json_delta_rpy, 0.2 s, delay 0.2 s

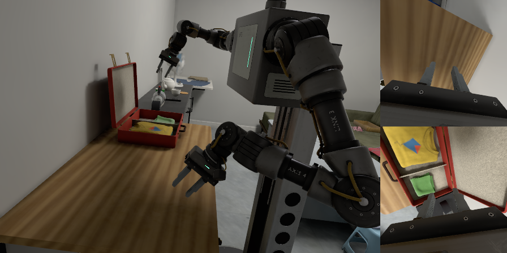R 413 -620 337, 39 -5 -92, 91 -13 39, 44. L 322 250 119, 57 -9 -82, 81 -13 57, 40. Base. Camera 398 898 520, -11 -94 -31, -99 9 10

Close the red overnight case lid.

{"right": {"position": {"x": -0.6, "y": 0.9, "z": 0.2}}}
